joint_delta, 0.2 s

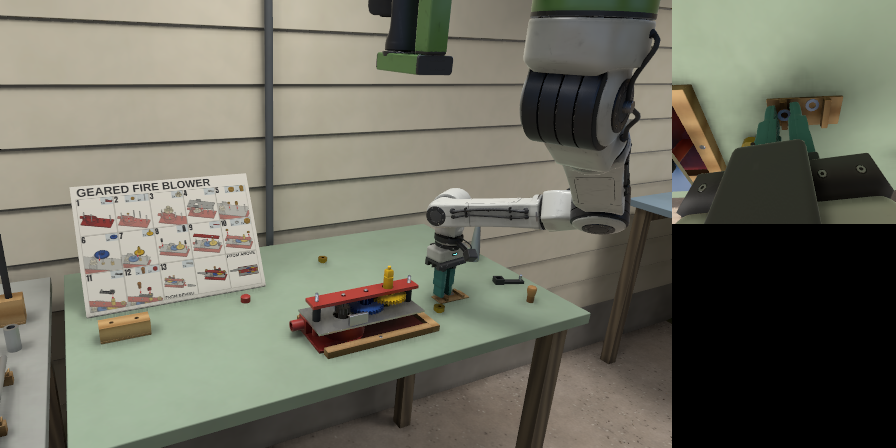R joints 70 57 -106 93 56 -78 22, 790 -196 24, 1 0 -100, 16 -99 0, 15. Torso joints 566. Base. Camera -155 572 609, 85 -41 -33, -43 -90 4

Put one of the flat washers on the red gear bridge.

R500500500498500501499497 B500500500
